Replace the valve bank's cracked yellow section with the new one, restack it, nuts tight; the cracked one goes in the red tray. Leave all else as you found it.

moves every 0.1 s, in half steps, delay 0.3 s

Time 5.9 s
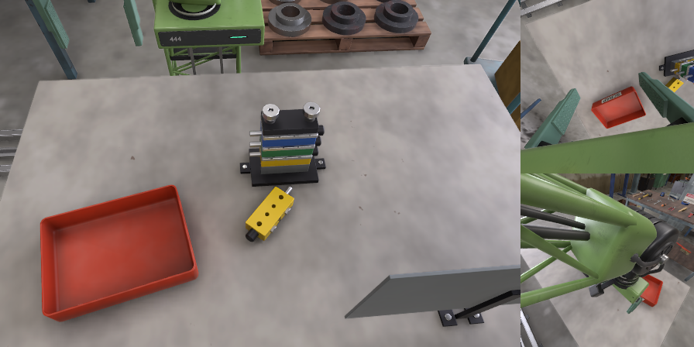C558 R445601373500600500600500508104e452500481

hold
R500494500
R500480500e500482500
R500464500e500464500
R500454500e500456500
R500456500e500458500
R500466500e501460498
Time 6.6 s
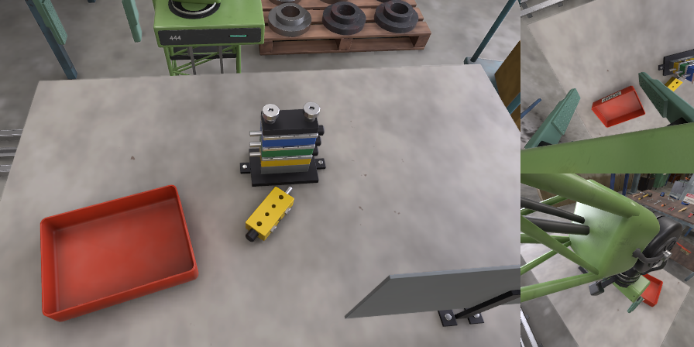C558 R445598373500600500600500508104e452499482

R500482500e499474497
hold
hold
hold
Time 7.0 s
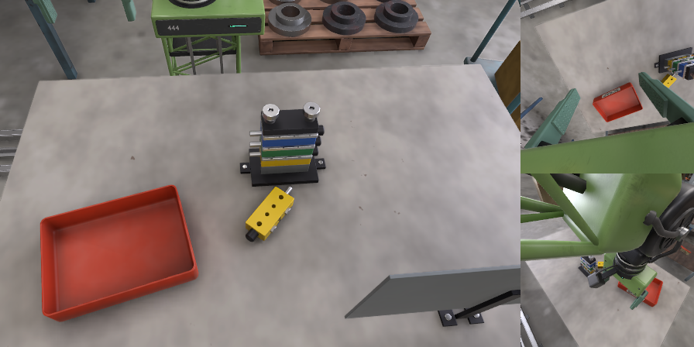C558 R445590373500600500600500508104e452489482

hold
hold
B500506507
B500519522
B500532537
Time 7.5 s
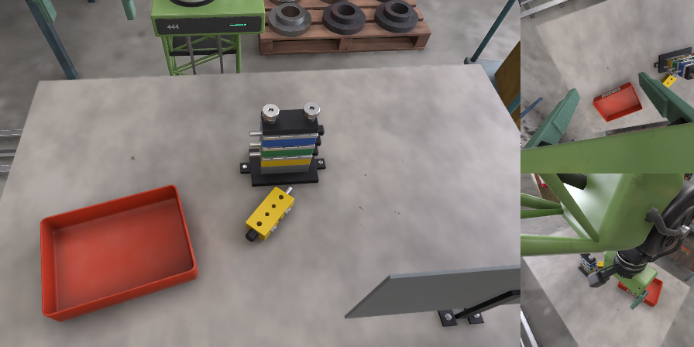C558 R445590373500600500600500508104e452488481

B501537542
B502530534
B501514517
hold
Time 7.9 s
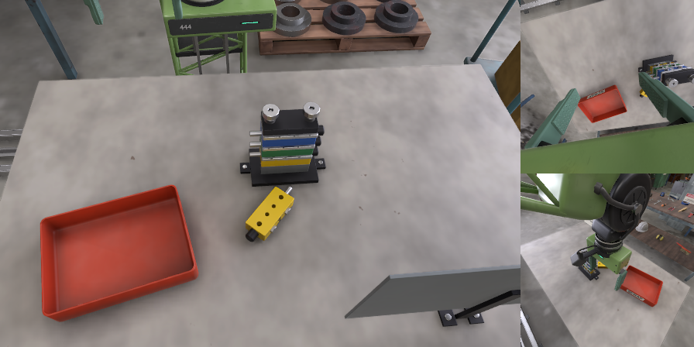C558 R467590373500600500599500516104e463488482

hold
hold
hold
hold
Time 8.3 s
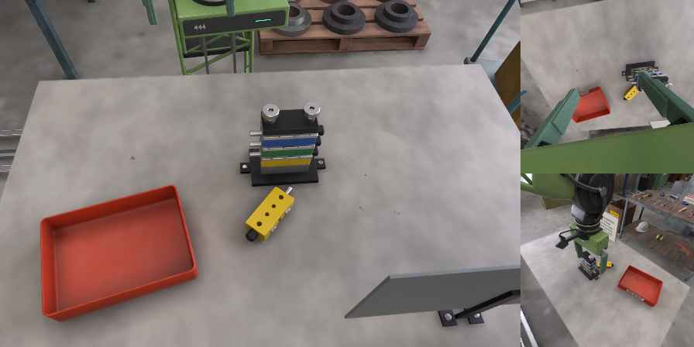C558 R481590374500600500598500521104e476488483

hold
R509500499500502500500
R520500498500506500500
R537498497500510500500
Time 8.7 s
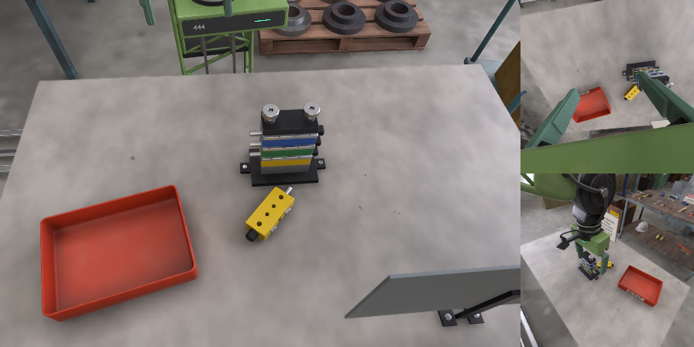C558 R481590374500600500598500520104e475488483

R554496497500514500500
R575496496500520500500
R592498495500524500500
R605496495500528500500
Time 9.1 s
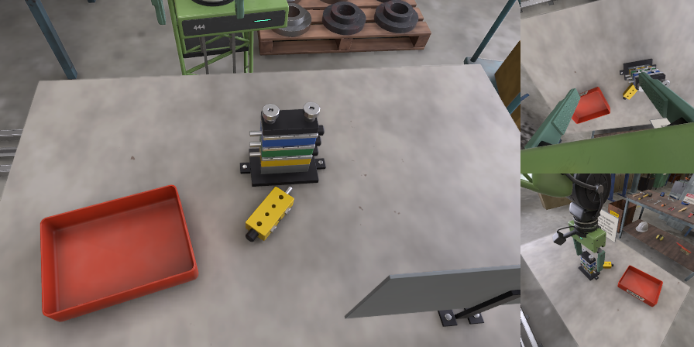C558 R486589374500600500599500515104e476488483

R612496493500530500500
R608496492500528500500
R599496495499526497500
R582496496499522497500
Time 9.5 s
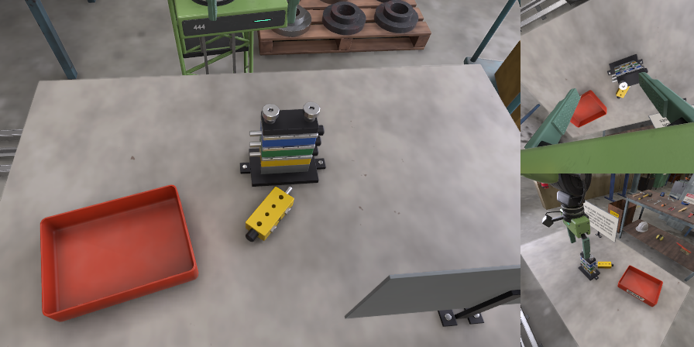C558 R507589373499600500600501496104e483489481

R565498496501518498500
R544500496500512500500
R525498500500506500500
R510498501
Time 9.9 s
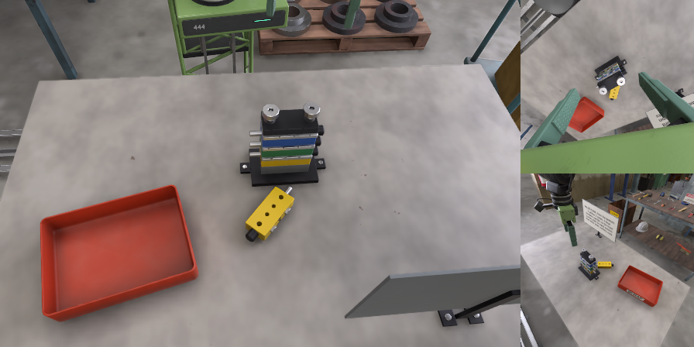C558 R527588372500600500597500478104e491491477

R503502499
hold
hold
hold
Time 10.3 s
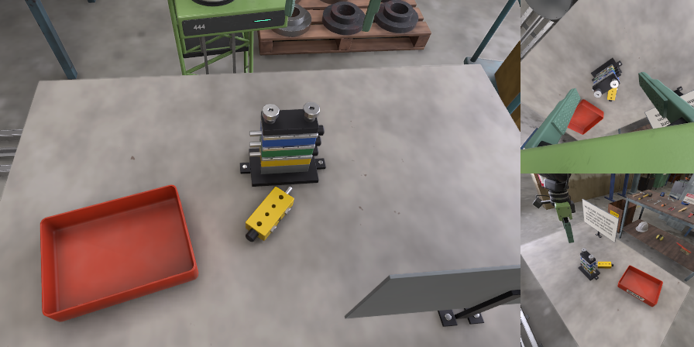C558 R532588371500600500596500474104e494492476

hold
hold
R498500499
hold
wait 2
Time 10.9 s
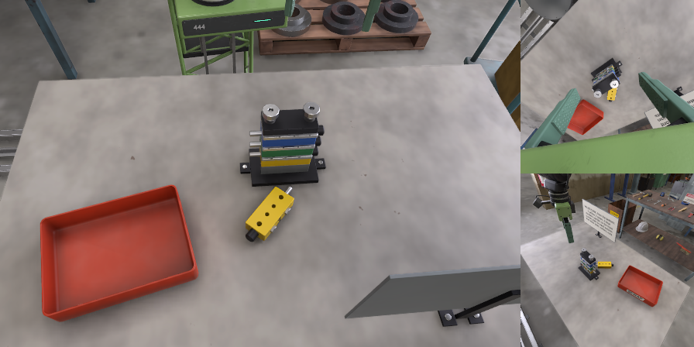C558 R532588371500600500596500474104e494492476

R497504497500512500460
R494508494500526500460
R487516489500546500460
R482522485500564500460
R479526480500572500460
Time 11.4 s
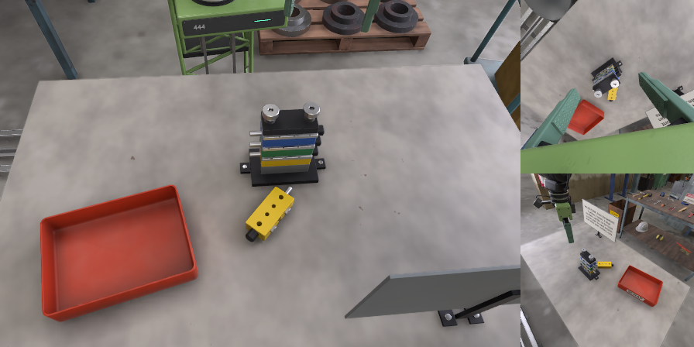C558 R531588371500600500596500470104e494492476

R479528480500576500473
R479526482498578499500
R479526482498578499500
R479526480500576500500
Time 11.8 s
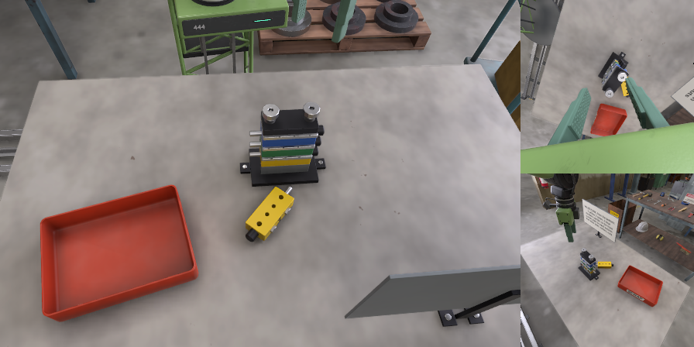C558 R528592368500600500574500433053e493494472

R479526480500576500500
R479526480500578500500
R479526482500578500500
R479528480500576500500
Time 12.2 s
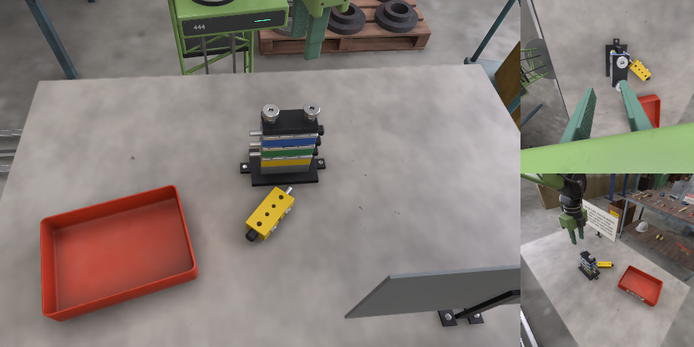C558 R523598364500600500525500403040e492495468

R479526482500576500500
R479526482500578500500
R479528480500578500500
R479526482500576500500
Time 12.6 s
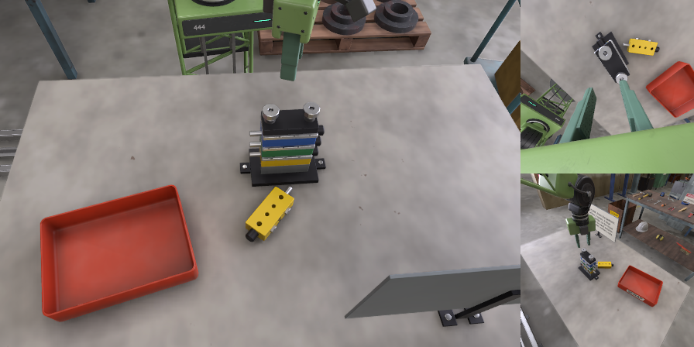C558 R519604360500600500468500405040e491497463

R480522483499570502500
R485518487499552502500
R492512491500534500500
R495506496498518499500
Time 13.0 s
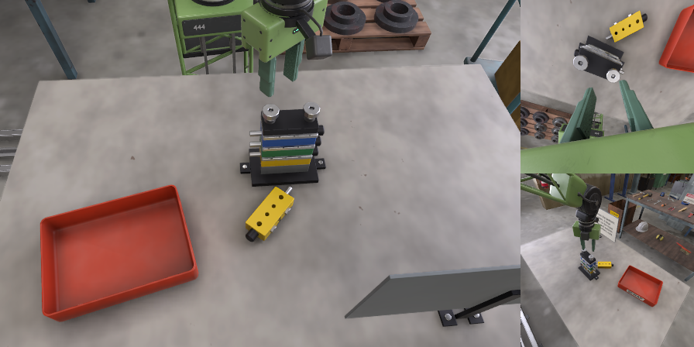C558 R514610356500600500422500438040e490499459

hold
R499498502500500500500
hold
hold
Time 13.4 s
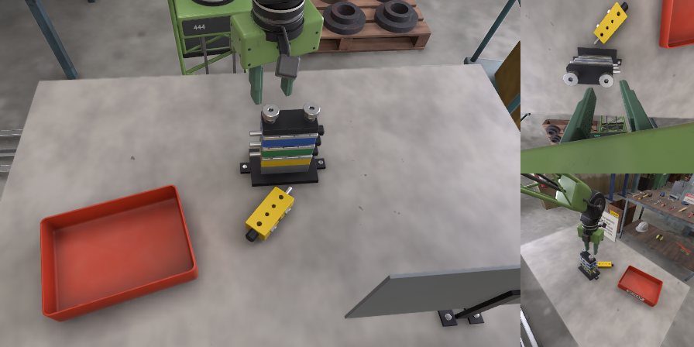C558 R512613354500600500407500463040e489501456

R502508501
R502520501
R502532501
R501538503
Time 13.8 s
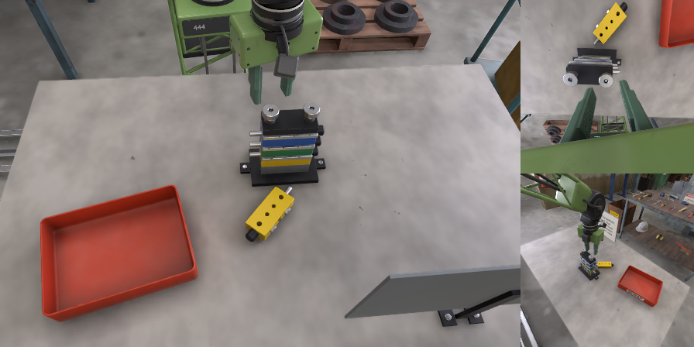C558 R512612354500600500407500463040e489500456

R501538503
R500534500
R500524500
R500516500
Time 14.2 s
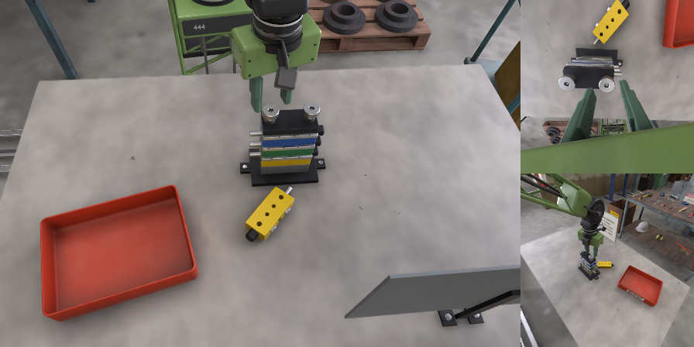C558 R512618354500600500407500463040e490502454

hold
hold
hold
R500500500500498500478
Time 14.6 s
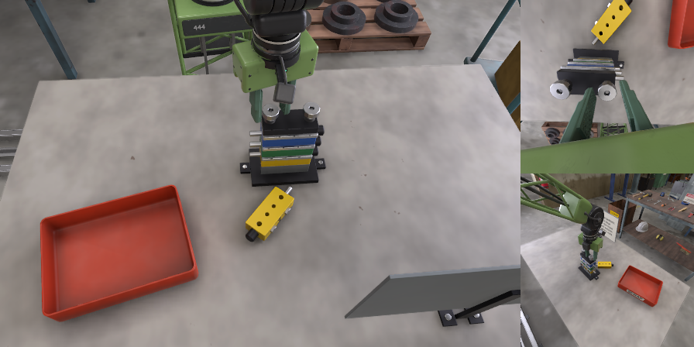C558 R512624354500600500407500463040e491503452

hold
R500500500500500500500
hold
hold
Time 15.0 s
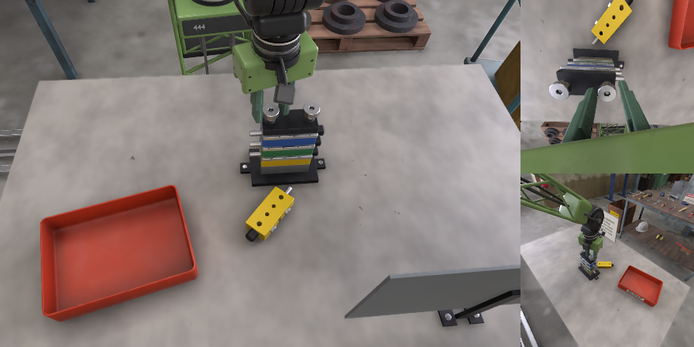C558 R512624354500600500407500462032e491503452

hold
R500500500500498500500
R500500500500488500500
R500500500500474500500
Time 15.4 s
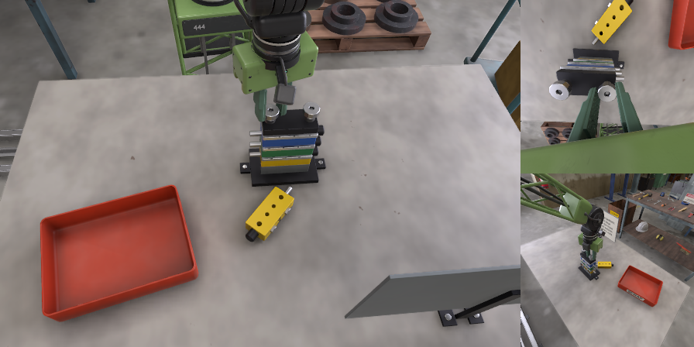C558 R512624354500600500407500462027e491503452

R500500500500450500500
R500500500500428500500
R500500500500420500500
R500500500500418500500
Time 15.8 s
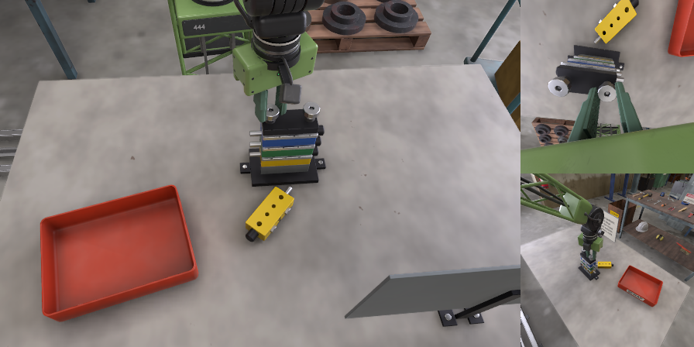C558 R512624354500600500413500450027e491503452

R500500500500418500500
R498500499500418500500
R498500499500418500500
R500500500500418500500
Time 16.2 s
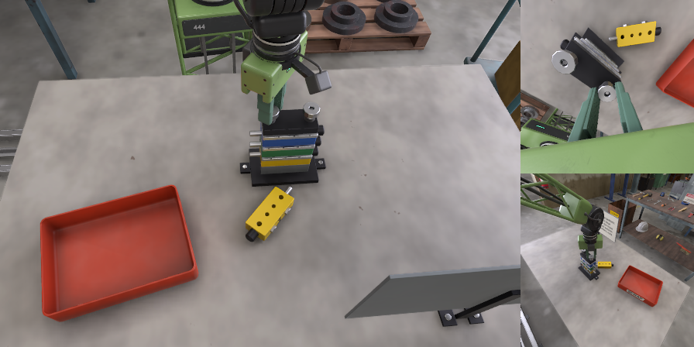C558 R512624354500600500457500410027e491503452

R500500500500418500500
R500500500500418500500
R498500499500418500500
R498500499500418500500
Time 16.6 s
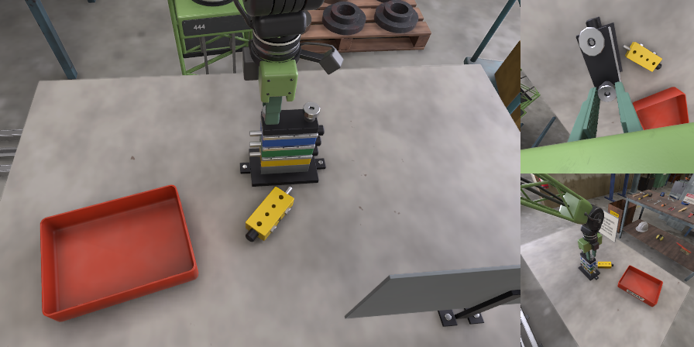C558 R512624354500600500516500401027e491503452

R498500499500418500500
R500500500500418500500
R500500500500418500500
R501500498500418500500
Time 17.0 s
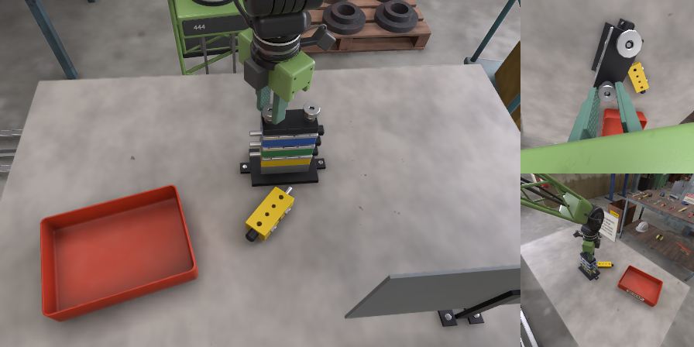C558 R512624354500600500570500429027e491503452

R499500497500418500500
R499500497500418500500
R499500497500418500500
R501500498500418500500
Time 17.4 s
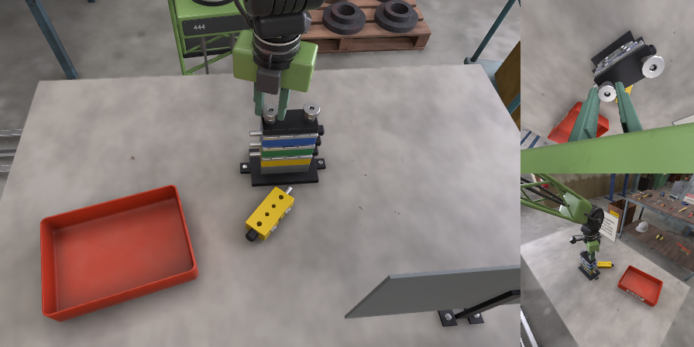C558 R512624354500600500598500482027e491503452

R501500498500418500500
R501500498500418500500
R501500498500418500500
R501500498500418500500
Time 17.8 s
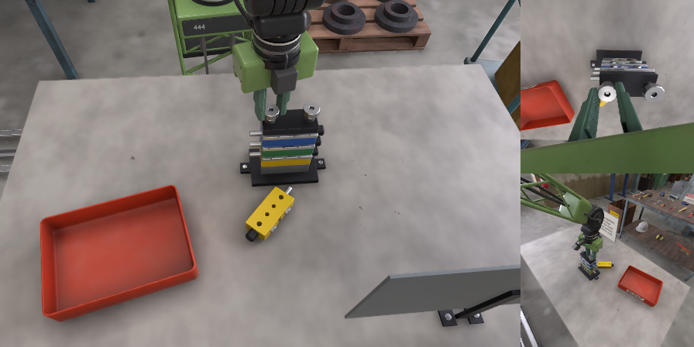C558 R512624354500600500591500542027e491503452

R501500498500418500500
R501500498500418500500
R500500500500418500500
R500500500500418500500
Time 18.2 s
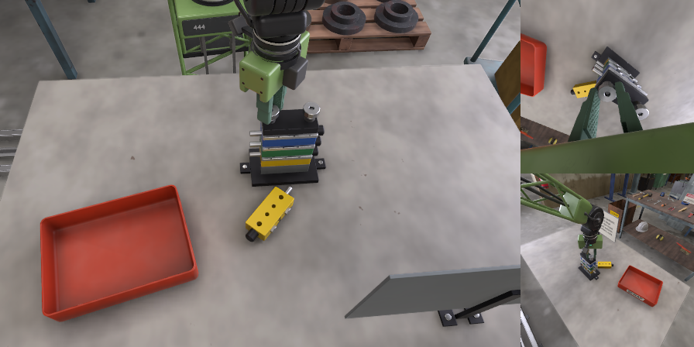C558 R512624354500600500550500587027e491503452

R500500500500418500500
R500500500500418500500
R500500500500418500500
R500500500500418500500
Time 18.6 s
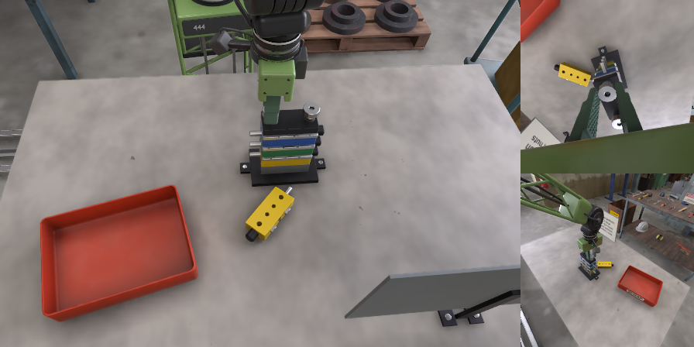C558 R512624354500600500491500600027e491503452

R500500500500418500500
R500500500500418500500
R500500500500418500500
R500500500500418500500
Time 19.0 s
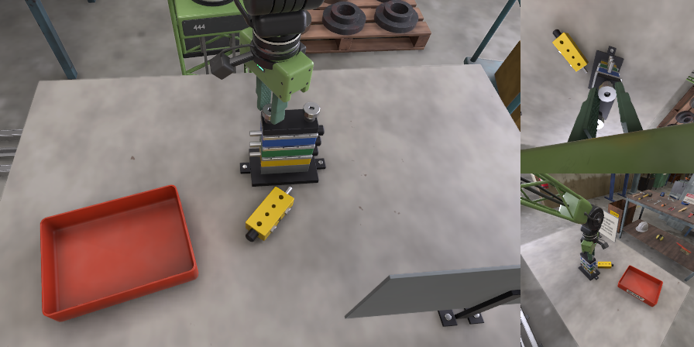C558 R512624354500600500435500576027e491503452

R500500500500418500500
R500500500500422500500
R500500500500452500500
R500500500500482500500
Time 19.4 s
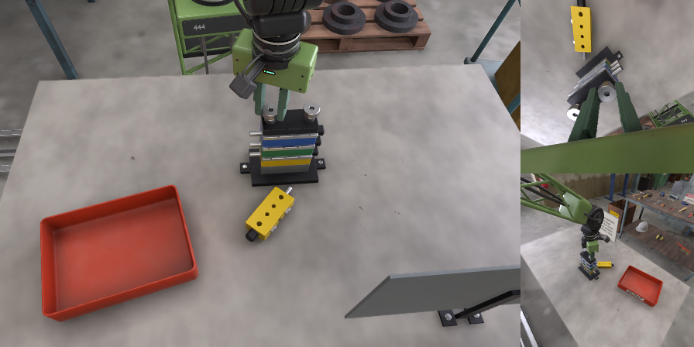C558 R512624354500600500403500525027e491503452

hold
hold
R500500500500512500510
R500500500500528500509
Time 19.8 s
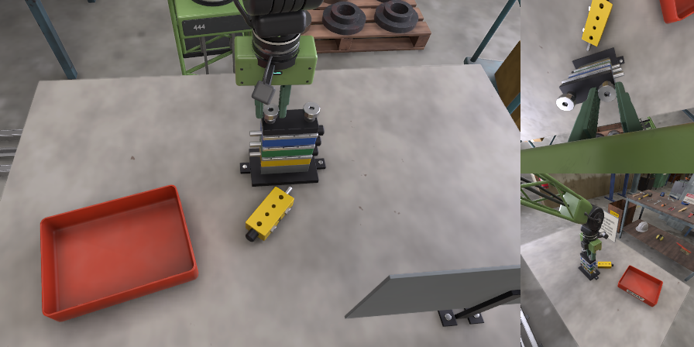C558 R512624354500600500400500495027e490503452

R500500500500550500500
R500500500500570500500
R500500500500580500500
R500500500500582500500
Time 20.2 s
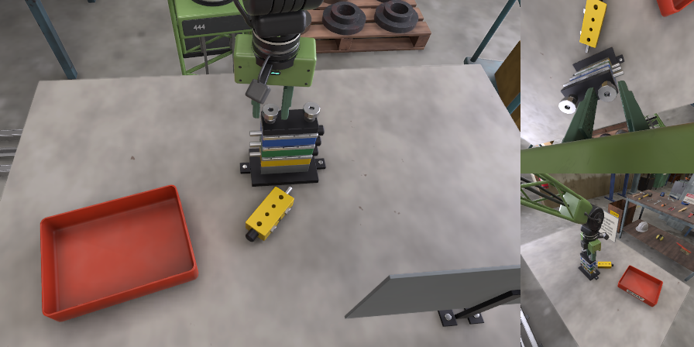C558 R512624354500600500400500509036e490503452

R500500500500582500500
R500500500500582500500
R500500500500582500500
R500500500500582500500
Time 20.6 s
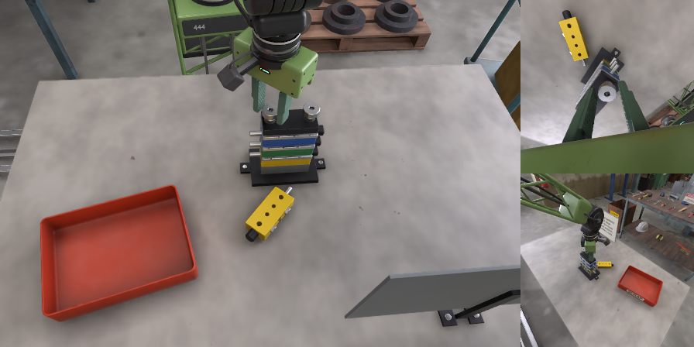C558 R512624354500600500423500563036e491503452

R500500500500582500500
R500500500500582500500
R500500500500582500500
R500500500500582500500
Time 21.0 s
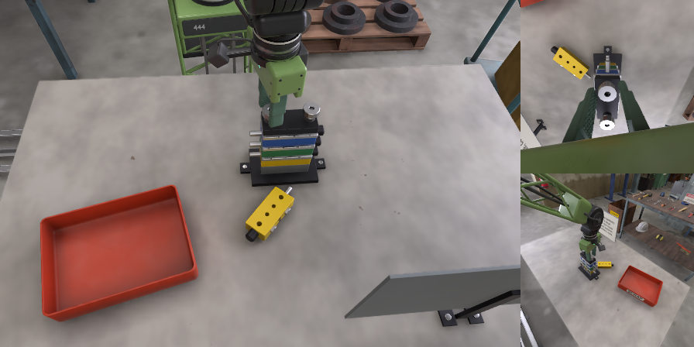C558 R512624354500600499473500596036e491503452

R500500500501582498500
R500500500501582498500
R500500500500582500500
R500500500500582500500
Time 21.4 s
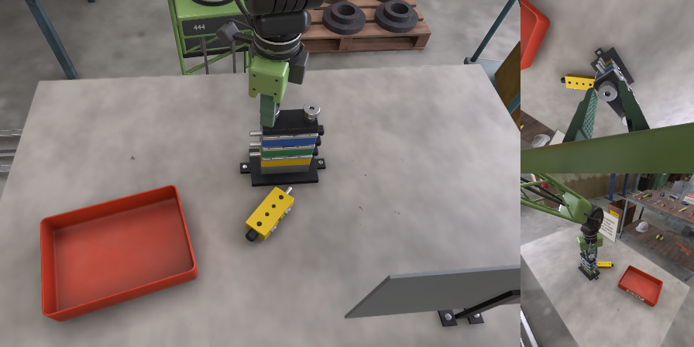C558 R512624354500600500534500594036e491503452

R500500500500582500500
R498500499500582500500
R500500500500582500500
R500500500500582500500
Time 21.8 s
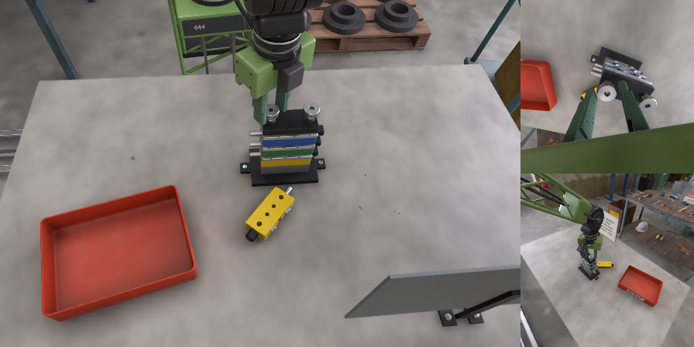C558 R512624354500600500582500557036e491503452

R500500500500582500500
R500500500500582500500
R500500500500582500500
R500500500500582500500
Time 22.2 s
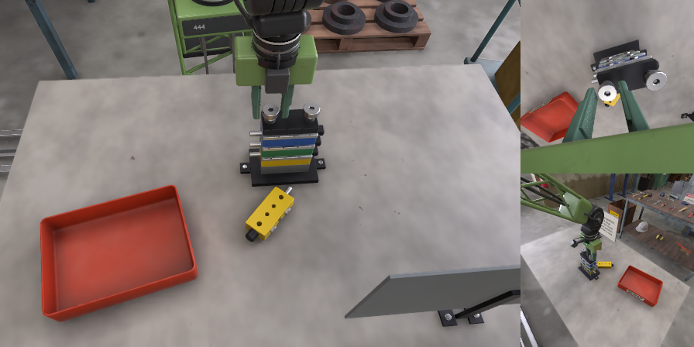C558 R512624354500600500600500499036e491503452

R500500500500582500500
R500500500500582500500
R500500500500582500500
R500500500500582500500
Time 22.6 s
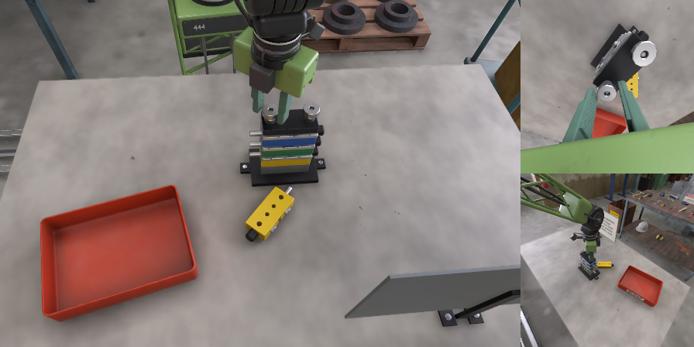C558 R512624354500600500581500442036e491503452

R500500500500582500500
R500500500498582499500
R500500500498582499500
R500500500500582500500
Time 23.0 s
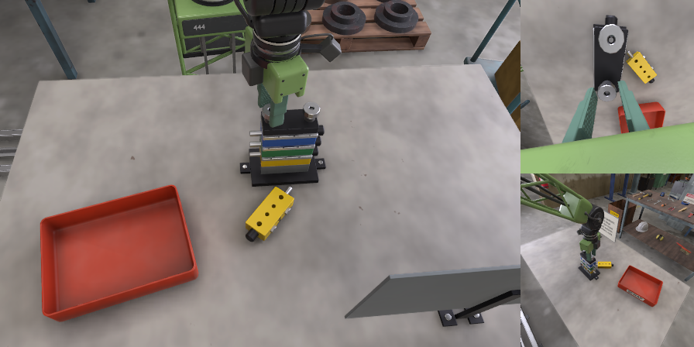C558 R512624354500600500533500405036e491503452

R500502500500582500500
R500502500500582500500
R499498502500582500500
R500500500500582500500
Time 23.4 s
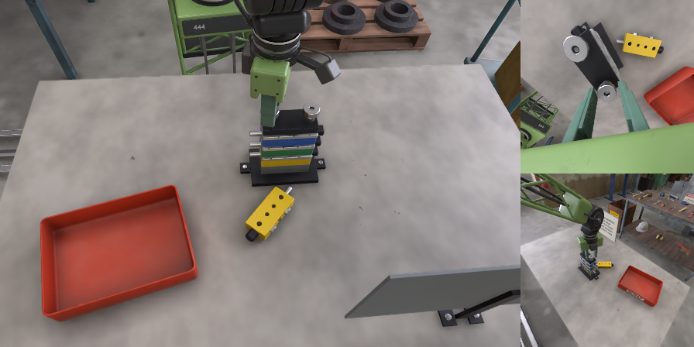C558 R512624354500600500472500404036e491503452

R500500500500582500500
R500500500500576500500
R501500498500546500500
R500500500500516500500
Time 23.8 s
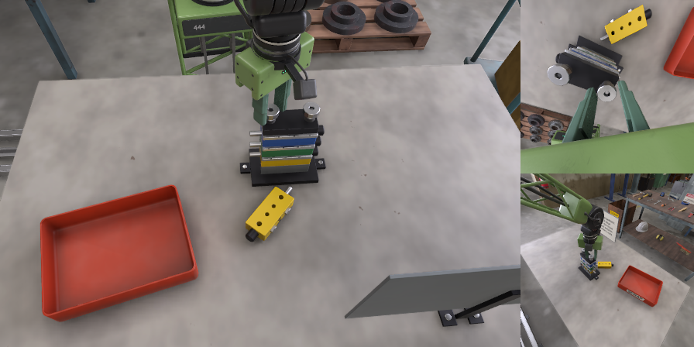C558 R512624354500600500422500438036e491503452

hold
R500500500
R500500500500498500488
R500500500500488500500
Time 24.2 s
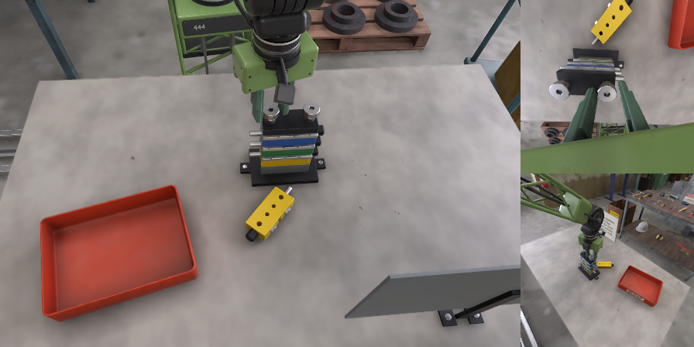C558 R512624354500600500407500462036e491503452

R500500500500474500500
R500500500500450500500
R500498500500430500500
R500498500500420500500
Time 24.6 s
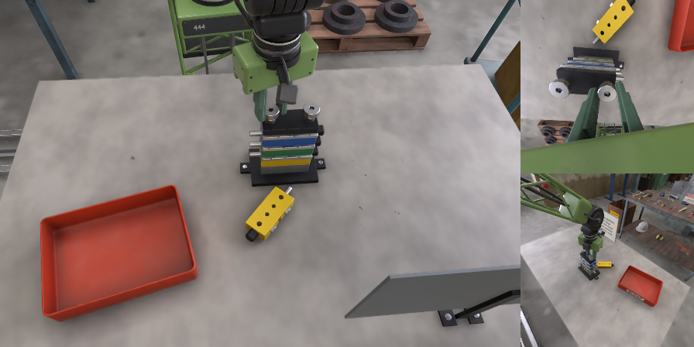C558 R512624354500600500410500457028e491503452

R500498500500418500500
R500498500500418500500
R500498500500418500500
R500498500500418500500
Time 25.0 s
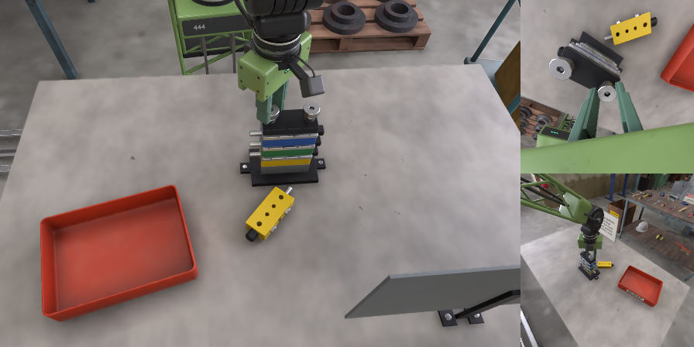C558 R512624354500600500443500418028e491503452

R500498500500418500500
R500498500500418500500
R500498500500418500500
R500498500500418500500
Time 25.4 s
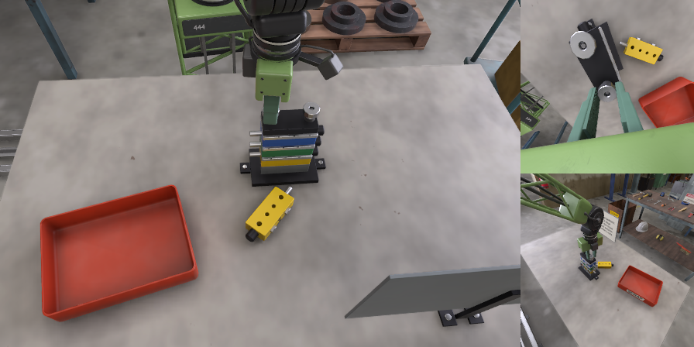C558 R512624354500600500501500400028e491503452

R500498500500418500500
R500498500500418500500
R500498500500418500500
R500498500500418500500
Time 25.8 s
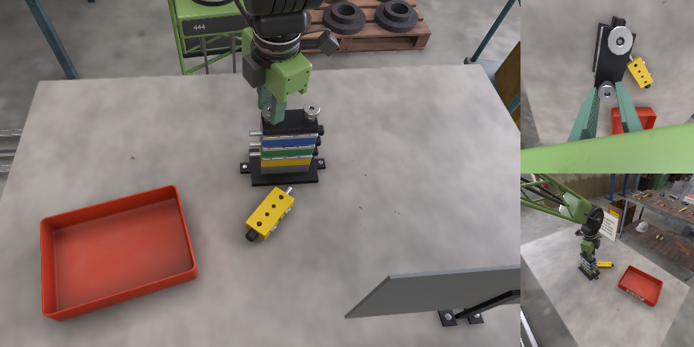C558 R512624354500600500558500419028e491503452

R500498500500418500500
R500498500500418500500
R500498500500418500500
R500498500500418500500
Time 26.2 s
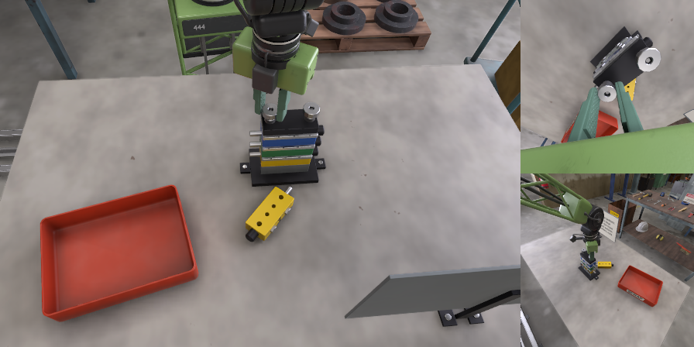C558 R512624354500600500595500467028e491503452

R500498500500418500500
R500498500500418500500
R500498500500418500500
R500498500500418500500
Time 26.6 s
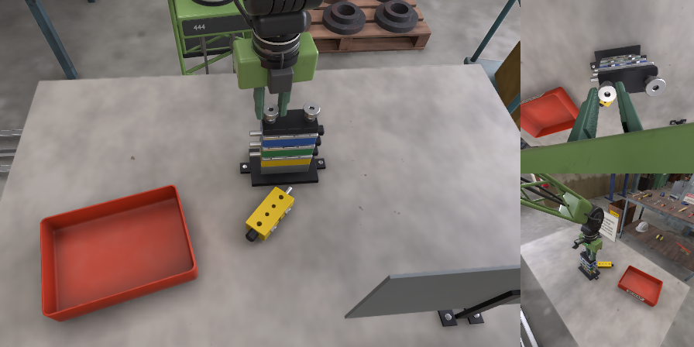C558 R512624354500600500596500528028e491503452

R500498500500418500500
R500498500500418500500
R500498500500418500500
R500498500500418500500
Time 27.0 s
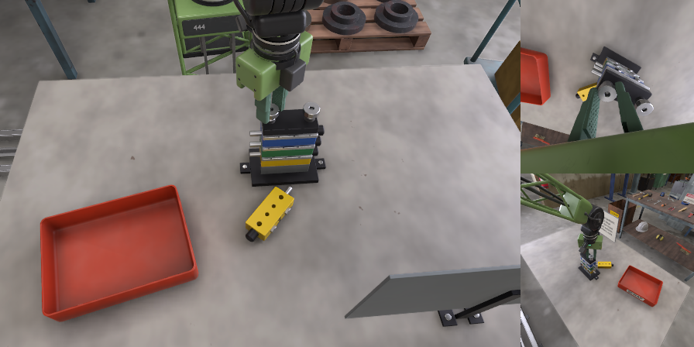C558 R512624354500600500563500578028e490503452

R500498500500418500500
R500498500500418500500
R500498500500418500500
R500498500500418500500
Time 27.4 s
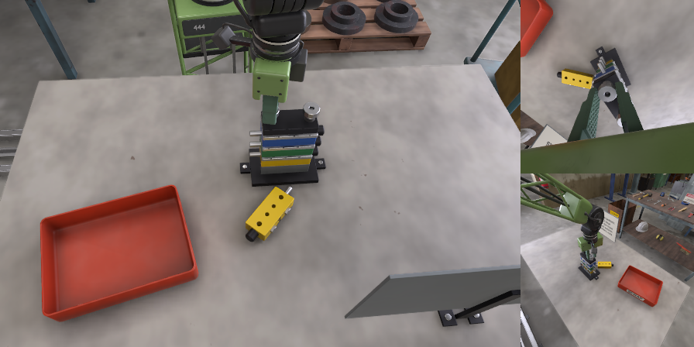C558 R512624354500600500506500600028e491503452

R500498500500418500500
R500498500500418500500
R500498500500418500500
R500498500500418500500
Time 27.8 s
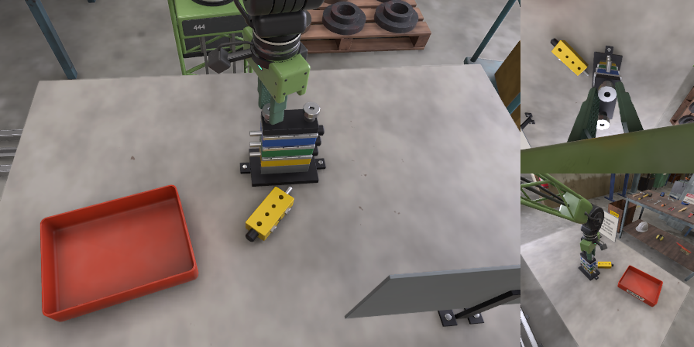C558 R512624354500600500447500585028e491503452

R500498500500418500500
R500498500500416500500
R500498500500422500500
R500498500500452500500
